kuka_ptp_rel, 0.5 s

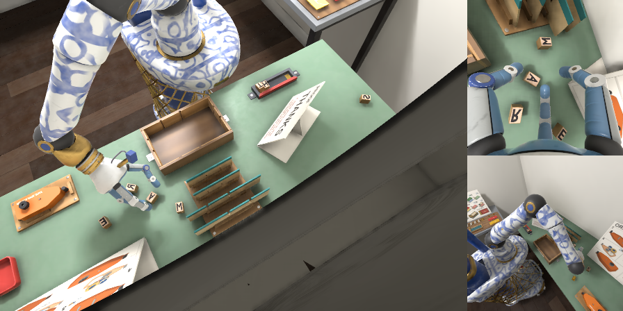R joints 35 49 -36 102 82 71 -60, 441 -352 47, 64 27 -72, 50 -86 12, 50, tips 0 -48 146, 30 17 147, -15 8 147. Torso joints 467. Camera 737 -255 736, -34 21 -91, 59 81 -3

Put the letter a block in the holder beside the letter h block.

PTP_REL {A1 0.95, A2 2.31, A3 1.24, A4 -0.81, A5 1.02, A6 -0.39, A7 -1.79}
GRIP(50.2)
